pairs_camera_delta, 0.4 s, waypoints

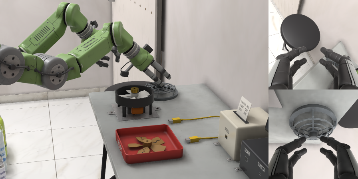R 99 -43 1627, 67 57 47, -34 -33 88, 37, tips 18 -27 147, 18 27 147, -18 27 147, -18 -26 146. L -87 -119 1717, 57 58 58, 81 -32 -49, 37, tips 18 26 147, 18 -27 147, -18 -26 147, -18 26 146. Base. Camera 609, 0 -93 -36

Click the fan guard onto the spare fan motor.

R: position x=+3 y=+7 z=+4 rotation rx=+0.2 ry=-0.1 rz=-0.2 grip=-1 thumb thumb_x=+0 thumb_y=-1 thumb_z=+0 index index_x=+0 index_y=+0 index_z=+0 middle middle_x=+0 middle_y=+0 middle_z=+0 ring ring_x=+0 ring_y=+1 ring_z=+0 | L: position x=+0 y=+0 z=+0 grip=+1 index index_x=+0 index_y=+0 index_z=+0 middle middle_x=+0 middle_y=+1 middle_z=+0 ring ring_x=+0 ring_y=+0 ring_z=+0 | base forward=+0 left=+0 turn_left=+0.0
